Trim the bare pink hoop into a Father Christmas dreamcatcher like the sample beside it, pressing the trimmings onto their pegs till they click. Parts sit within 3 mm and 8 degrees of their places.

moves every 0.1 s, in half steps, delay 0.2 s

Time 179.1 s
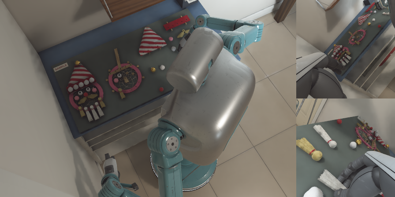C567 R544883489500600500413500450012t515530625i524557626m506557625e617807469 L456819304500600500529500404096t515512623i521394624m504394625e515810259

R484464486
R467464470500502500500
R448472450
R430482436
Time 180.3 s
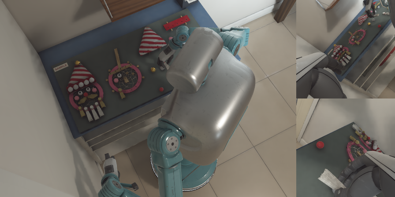C567 R512873460500600500412500452012t515531625i524558626m507558626e602819468 L456819304500600500529500404096t515512623i521394624m504394625e515810259

R419500427498504499500
R420502425
R420504425
R420506425499502502500e417532446
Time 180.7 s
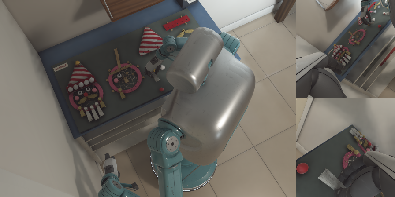C567 R495873445501600500411501454011t516531625i524558626m506557625e585831462 L456819304500600500529500404096t515512623i521394624m504394625e515810259

R421504428
R425504432502502501500
R440510447
R464520467
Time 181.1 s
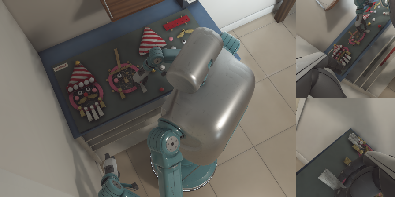C567 R478874429501600499411501455011t516531625i524558626m506557625e568837451 L456819304500600500529500404096t515512623i521394624m504394625e515810259

R485520485
R497512497
R500504500
hold
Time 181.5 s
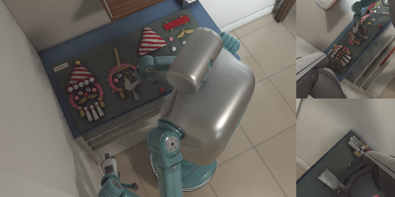C567 R469877421501600500410501456011t516531625i524558626m506557625e559838445 L456819304500600500529500404096t515512623i521394624m504394625e515810259

hold
R498502499500502500500
R498506499
R498510499500502500500
R500512500
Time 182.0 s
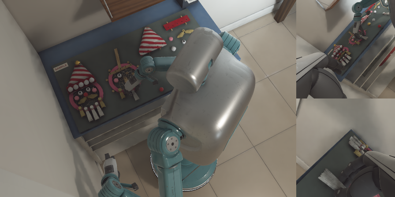C567 R469878421501600500410501456011t516531625i524558626m506557625e559838445 L456819304500600500529500404096t515512623i521394624m504394625e515810259

R500512500
R500512500
hold
hold
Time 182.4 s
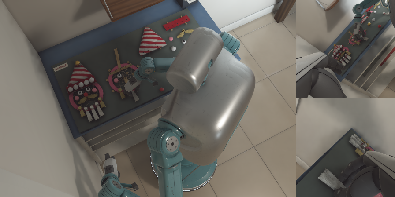C567 R469880421501600501410501457011t516531625i524558626m506557625e559839444 L456819304500600500529500404096t515512623i521394624m504394625e515810259

hold
Rt500506498i499497499m500498499
Rt501500500i500499500m500499500
Rt500499500i500501500m500501500
Rt500499500i500502500m500502500
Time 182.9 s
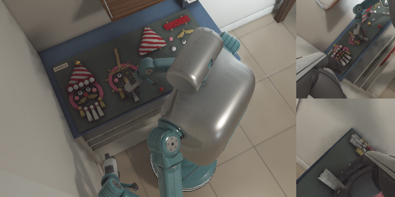C567 R469881421501600500410501457012t516531625i524558626m506557625e559839444 L456819304500600500529500404096t515512623i521394624m504394625e515810259

Rt500498500i500503500m500503500
Rt500498500i500503500m500503500
Rt500494499i500508500m500508500
Rt500493499i500510500m500510500
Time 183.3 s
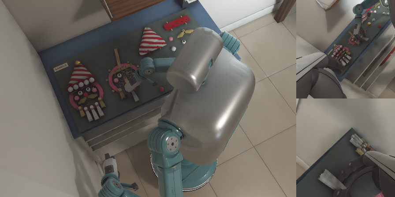C567 R469881421501600500410501457016t516529625i524560626m506560625e559839444 L456819304500600500529500404096t515512623i521394624m504394625e515810259

Rt500495499
Rt500498500i499504500
hold
Rt500501500
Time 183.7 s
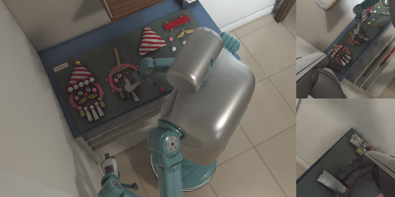C567 R469881421501600500410501457032t516522625i524570626m506569625e559839444 L456819304500600500529500404096t515512623i521394624m504394625e515810259

R502490501
R505470504
R519456517500498500500
R542456538500492500500
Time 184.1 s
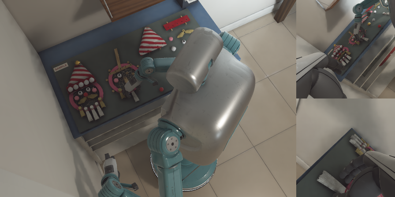C567 R469879421501600501410501457033t516523625i524571626m506571625e559839444 L456819304500600500529500404096t515512623i521394624m504394625e515810259

R565468560500486500500
R578482572500484500500
R584492577500484500500
R584496577500484500500e581466554
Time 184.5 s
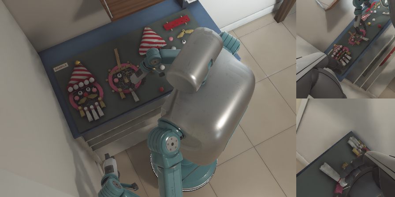C567 R479871430500600501413501451033t516523625i523571626m506571625e566837452 L456819304500600500529500404096t515512623i521394624m504394625e515810259

R584496577498482499500e579460548
R584496577498482499500
R584496577500484500500
R584498577501484498500
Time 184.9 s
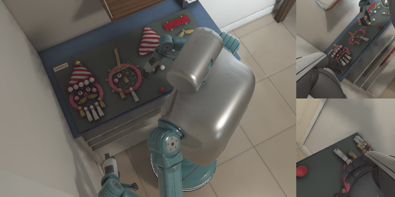C567 R495870444500600500419500442033t516523625i523571626m506571625e583829464 L456819304500600500529500404096t515512623i521394624m504394625e515810259

R585500575501484498500
R585500575500484500500
R584502577500484500500e555444520
R584502577499484497500
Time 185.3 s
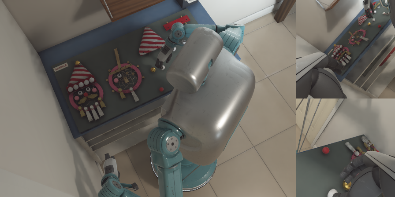C567 R515870462500600501427500431033t516523625i523571626m506571625e598817473 L456819304500600500529500404096t515512623i521394624m504394625e515810259

R585504575499482497500
R584504577500482500500
R586506577500482500500
R584508577501484498500
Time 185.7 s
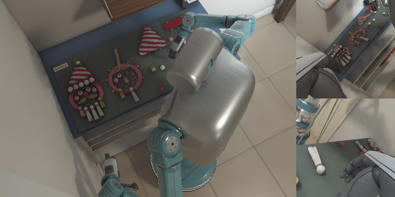C567 R532870478500600500436500423033t516523625i523571626m506571625e609805477 L456819304500600500529500404096t515512623i521394624m504394625e515810259

R585508575501484498500
R585508575501484498500
R583506574501482498500
R578508572500484500500
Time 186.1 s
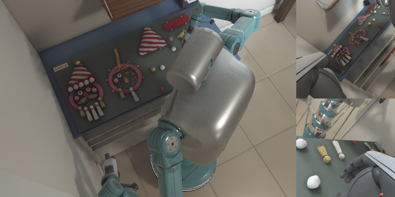C567 R550871494500600499445500416033t516523625i523571626m506571625e613799478 L456819304500600500529500404096t515512623i521394624m504394625e515810259

R563512556500488500500
R539522535501492498500
R518522514
R505512504503498499500
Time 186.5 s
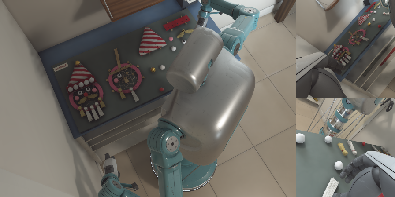C567 R565873507499600499454499411033t516523625i523571626m506571625e611798480 L456819304500600500529500404096t515512623i521394624m504394625e515810259

hold
hold
Rt499498500i500502500m500502500
Rt499492500i500507500m500508500
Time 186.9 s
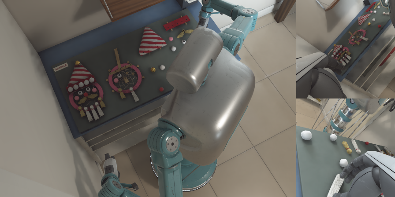C567 R566876509500600500455500411033t516523625i523571626m506571625e610799480 L456819304500600500529500404096t515512623i521394624m504394625e515810259

Rt500487500i500513500m500513500
Rt500483500i500516500m500516500
Rt500482500i500517500m500517500
Rt500482500i500517500m500518500
Rt500485499i500514499m500515500
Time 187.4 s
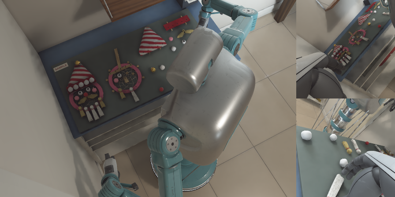C567 R566876509500600500455500411058t515511625i524584626m506583625e610799480 L456819304500600500529500404096t515512623i521394624m504394625e515810259

hold
Ri500503499
hold
R500504500
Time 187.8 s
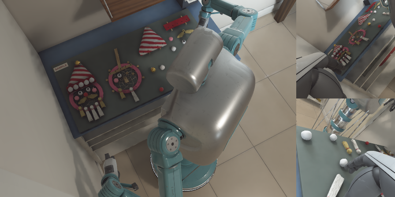C567 R566876509500600500455500411096t515491624i524603625m506603626e610799480 L456819304500600500529500404096t515512623i521394624m504394625e515810259

R499516502500498500500
R498530504
R497536503
R499534502
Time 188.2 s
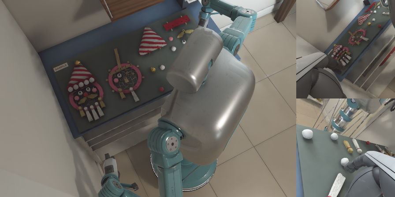C567 R566878509500600500456500410096t515490624i524602626m506604626e609800480 L456819304500600500529500404096t515512623i521394624m504394625e515810259

R500520500501500498500
hold
hold
Rt500505501i500499500m500498500
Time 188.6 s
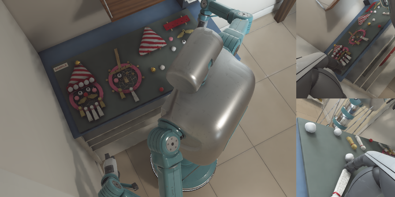C567 R566883509501600500456500410096t515490624i524602626m506604625e605805479 L456819304500600500529500404096t515512623i521394624m504394625e515810259

Rt500507501i500497500m500496500
Ri500498500m500495500
Ri501503499m500495500
Rt500499500i501507498m500495500
Rm500495500
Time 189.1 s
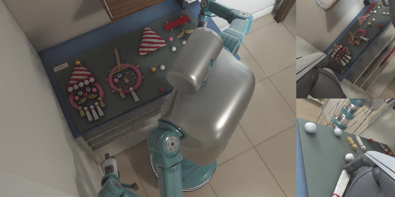C567 R566883509501600500456500410090t515495624i523597627m506601625e605805479 L456819304500600500529500404096t515512623i521394624m504394625e515810259

Rm500495500
Rm500495500
Rm500494500
hold
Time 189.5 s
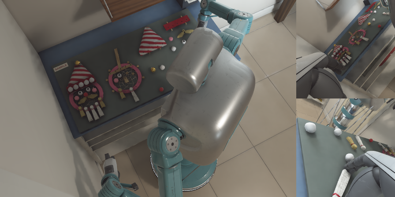C567 R566883509501600500456500410091t515494624i524603625m506597625e605805479 L456819304500600500529500404096t515512623i521394624m504394625e515810259

Rt500503501i499500500m500499501
Rt500508502i500498501m500498501
R499498502t500510502i500497501m500497500
R496484498m500496500
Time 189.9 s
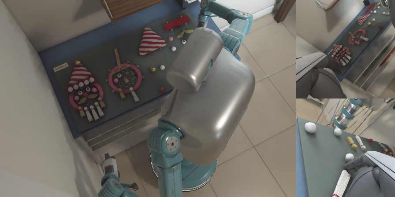C567 R566883509501600500456500410091t515493624i524603625m506595625e605805479 L456819304500600500529500404096t515512623i521394624m504394625e515810259

R491466491500498500500t500506501m500495500
R474462475500494500500m500493500
R453470457500488500500
R432478441500482500500
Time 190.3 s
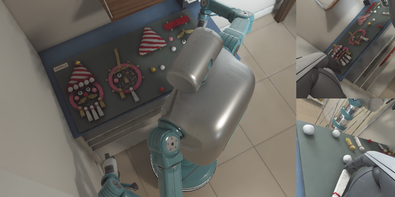C567 R565880509501600500456501410087t515497625i524600626m506597625e607802480 L456819304500600500529500404096t515512623i521394624m504394625e515810259

R419486431500478500500
R414490427497478501500
R415490425497478501500
R415490425499480502500
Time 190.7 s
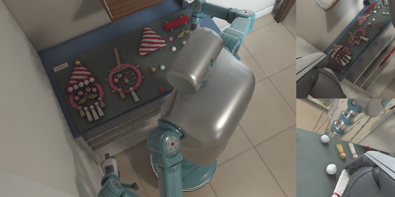C567 R555875499501600501465501406087t515496625i524600626m506596625e607803480 L456819304500600500529500404096t515512623i521394624m504394625e515810259

R415492425500480500500
R413492424500478500500
R413494424499478502500
R415494425497478501500
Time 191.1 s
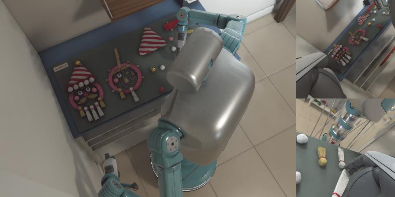C567 R537873484501600501480501402087t515496625i524600626m506596625e597810479 L456819304500600500529500404096t515512623i521394624m504394625e515810259

R415496425497480501500
R415496425499480502500
R415496425500478500500t498505501m500494500
R415498425500478500500
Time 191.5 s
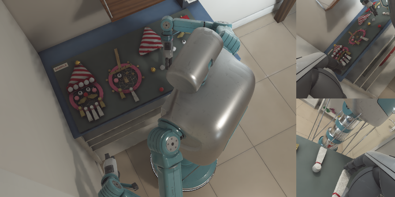C567 R516872466501600500498500400087t515496625i524600626m506596625e581819477 L456819304500600500529500404096t515512623i521394624m504394625e515810259

R413500424500478500500
R415500425500478500500
R415500425500478500500
R415500425500480500500
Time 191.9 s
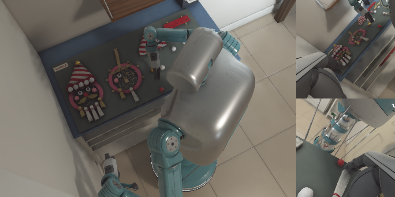C567 R498872450501600500514500401087t514496625i524600626m506596625e560824471 L456819304500600500529500404096t515512623i521394624m504394625e515810259

R413502424499480502500
R414502423499478502500t501506501e396466454
R418502424499478502500e395450456
R424506435499480502500e403448446
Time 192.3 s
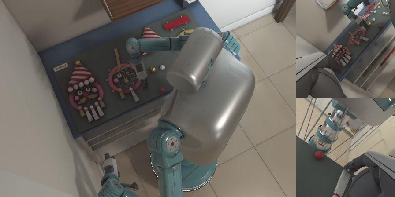C567 R480872434501600500529500404087t514496625i524600626m506596625e538823461 L456819304500600500529500404096t515512623i521394624m504394625e515810259

R435514445499484502500e416454437
R461526465500490500500e444466449
R483530484e472480470
R495522496e490492489
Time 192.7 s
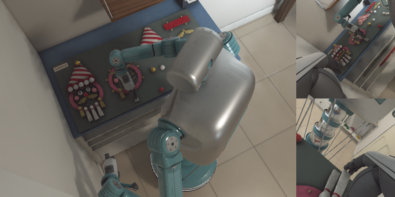C567 R464873420501600500543499410087t515496625i524600626m506596625e518813450 L456819304500600500529500404096t515512623i521394624m504394625e515810259

R498508499e498498499
Re504502502
hold
hold
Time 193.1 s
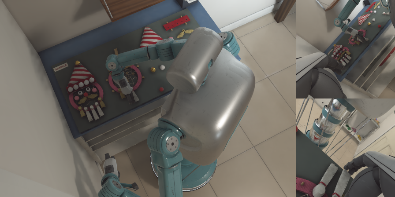C567 R462878418501600500545500411087t515496625i524600626m506596625e514810445 L456819304500600500529500404096t515512623i521394624m504394625e515810259

hold
R499506502t499505500
R499510502
R500512500e498492499
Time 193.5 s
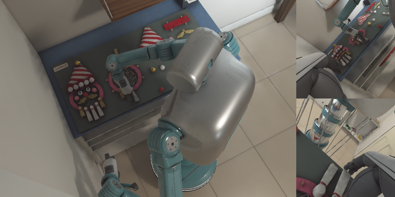C567 R462878418501600500545500410087t515496625i524600626m506596625e514810445 L456819304500600500529500404096t515512623i521394624m504394625e515810259

R500512500e498492499
R500510500e499494497
R500508500e499498497
R500506500e498498499
